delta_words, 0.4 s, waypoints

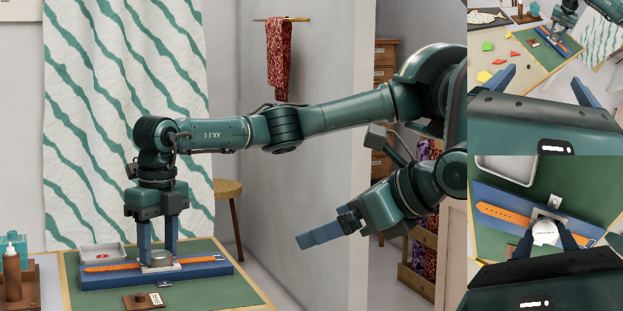R -134 393 1156, -1 100 -1, 65 1 76, 49. L 125 272 912, -71 48 52, 56 -8 83, 110. Base. Camera 433, 0 19 98, 100 1 0

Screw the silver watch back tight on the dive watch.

R down 1 cw 10 close 10 B500500500
